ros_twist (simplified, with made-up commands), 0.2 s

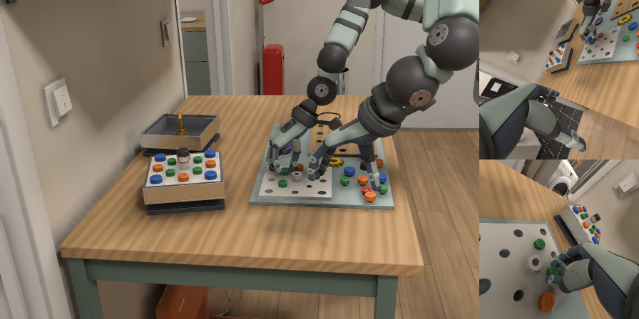R 547 -8 34, 0 0 -100, 92 40 -1, 14, tips 13 27 104, 20 53 105, 5 53 105, -9 36 47. L 415 339 182, 1 0 -100, -90 44 -1, 81, tips 13 10 103, 18 -89 104, 3 -89 105, -11 -90 102. Base. Camera 439 1123 563, 17 -90 -40, -98 -16 -5

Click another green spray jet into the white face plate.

right_twist: {linear: {x: 0.003, y: -0.002, z: -0.008}, angular: {x: 0.00, y: 0.00, z: 0.00}}
right_gripper: {position: 0.000}
right_thumb: {thumb_x: 0.000, thumb_y: 0.000, thumb_z: 0.000}
right_index: {index_x: 0.000, index_y: 0.000, index_z: 0.000}
right_middle: {middle_x: 0.000, middle_y: 0.000, middle_z: 0.000}
right_ring: {ring_x: 0.000, ring_y: 0.000, ring_z: 0.000}
left_twist: {linear: {x: 0.000, y: 0.000, z: 0.000}, angular: {x: 0.00, y: 0.00, z: 0.00}}
left_gripper: {position: 0.081}
left_thumb: {thumb_x: 0.000, thumb_y: 0.000, thumb_z: 0.000}
left_index: {index_x: 0.000, index_y: 0.000, index_z: 0.000}
left_middle: {middle_x: 0.000, middle_y: 0.000, middle_z: 0.000}
left_ring: {ring_x: 0.000, ring_y: 0.000, ring_z: 0.000}
cmd_vel: {linear: {x: 0.000, y: 0.000}, angular: {z: 0.00}}
